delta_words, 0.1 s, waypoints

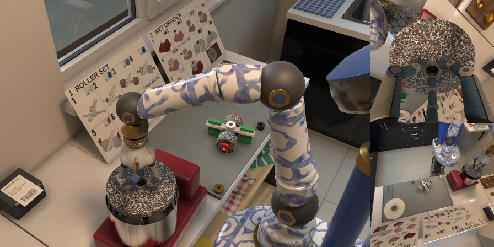R -111 845 698, 1 100 0, -88 1 47, 32, tips 0 -24 146, 21 12 146, -21 12 146. Base. Camera 1961, 1 67 74, 100 -1 0

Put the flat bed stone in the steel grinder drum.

R right 1 down 15 away 1 tipaway 0 close 15t500526486i468480477m530481479 B500500500
